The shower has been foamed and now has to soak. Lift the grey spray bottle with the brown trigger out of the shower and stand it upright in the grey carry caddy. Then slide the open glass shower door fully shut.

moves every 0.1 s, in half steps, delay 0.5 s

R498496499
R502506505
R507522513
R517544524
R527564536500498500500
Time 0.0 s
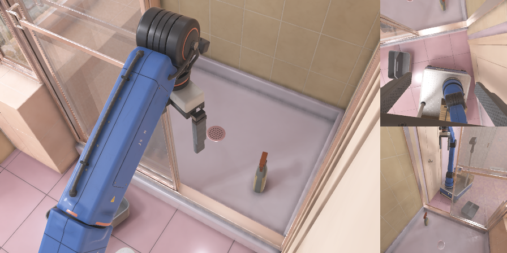C555 R489682374500600500564500423128

R535582545500496500500
R538590549500496500500
R539592551501494498500
R539592551501492498500
R539592551501490498500
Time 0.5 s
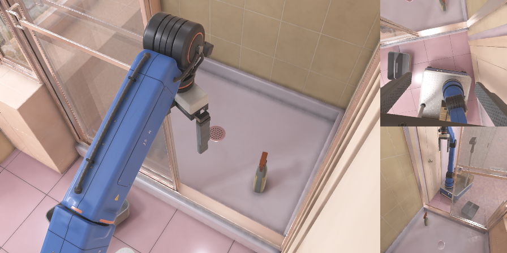C555 R491688378500600499564500423128

R540592550501490498500
R540592550499490497500
R539592551498492499500
R539592551500492500500
R541590552501490498500
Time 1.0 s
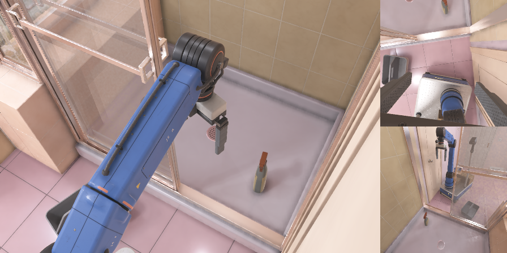C555 R503715392500600499569499427128

R541590552501490498500
R541590552501490498493
R541592552501490498500
R541592552501490498481
R541592552500492500500
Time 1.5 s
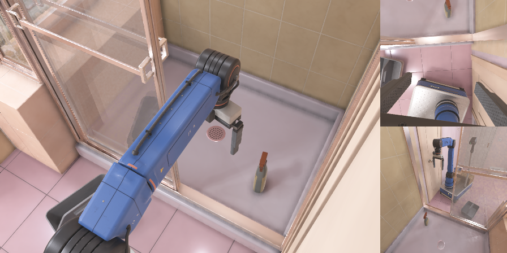C555 R512737403500600498574499432128

R542590550500492500469
R543590551501490498500
R541590552501490498488
R541590552501490498500
R541592552501490498485
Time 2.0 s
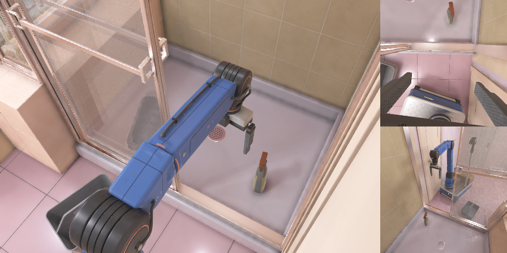C555 R523761416500600497580498439125

R541592552501490498500
R541592552501492498500
R542590550501492498500
R540590550501490498500
R541592552501490498500
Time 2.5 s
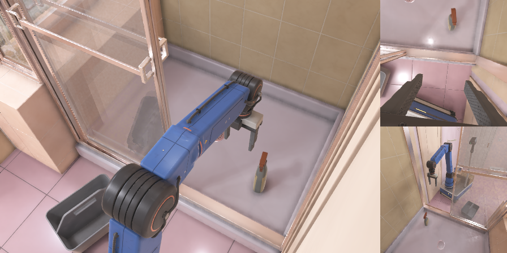C555 R535787431501600497585498447070

R541592552501490498500
R542592550501492498500
R540590550503492499500
R540592550501490498500
R542594550501490498500
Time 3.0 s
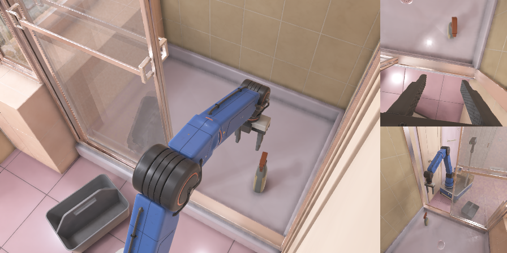C555 R546812444501600497589497454070

R539594551501490498500
R540594550503492499500
R540592550501492498500
R541594548501494498500
R535588542
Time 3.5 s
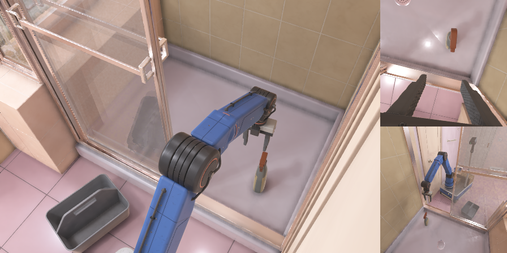C555 R556836457502600497592497462070

R531580536
R522560527503498499500
R512540515
R506516505
R502504501
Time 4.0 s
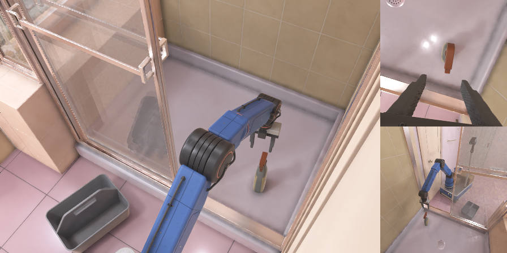C555 R566861469502600496594497467070

R500498500
hold
hold
hold
hold
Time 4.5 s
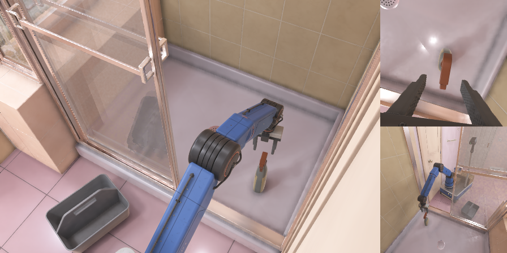C555 R570871473503600497595497468070

R498494499
R498492499
hold
R501494498
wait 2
R502512501
R503530504
R506560505500502500500
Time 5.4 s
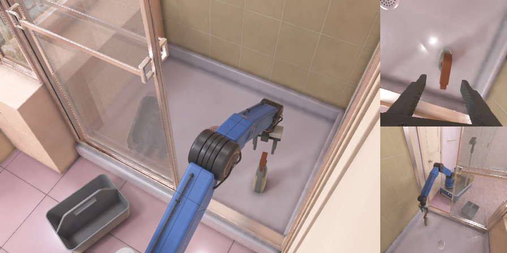C555 R569871473503600498595497468070

R506574505
R506580501
R504570500
R503554499501500498500
R502540501
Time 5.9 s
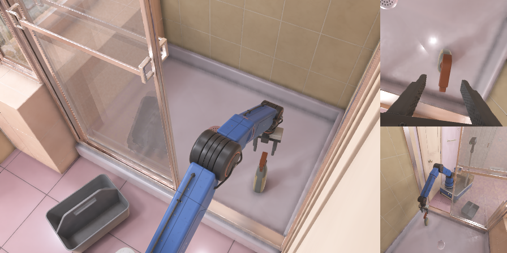C555 R570877473503600498595497468070

R500520500
hold
hold
R500494500500500500460
R500494500500500500460
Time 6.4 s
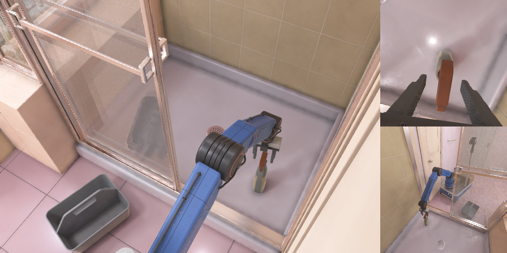C555 R571894473503600497594496467070

R498496499500500500460
R498496499
R500496500500500500460
R500494500502500501470
hold
hold
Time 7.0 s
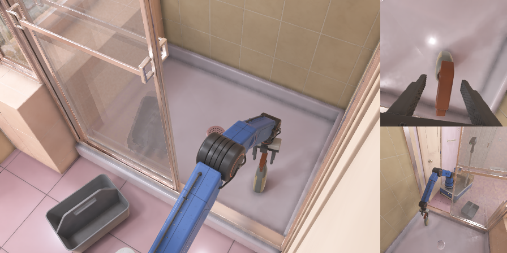C555 R571896473503600498594496467055

hold
hold
hold
hold
R500480500
